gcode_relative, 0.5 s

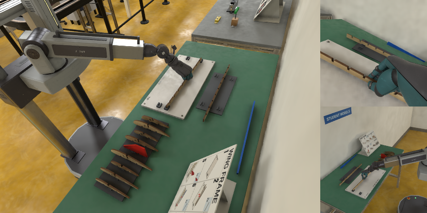R 701 332 23, 5 24 -97, 99 -15 1, 2, tips 15 39 122, 24 55 121, 7 56 122, -8 29 64, -17 31 56. Base. Camera 1014 -538 794, -36 57 -74, 90 41 -12

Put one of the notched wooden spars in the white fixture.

G91 G1 X-1.0 Y0.0 Z-4.9 A0.6 B-0.2 C0.0 S0.0
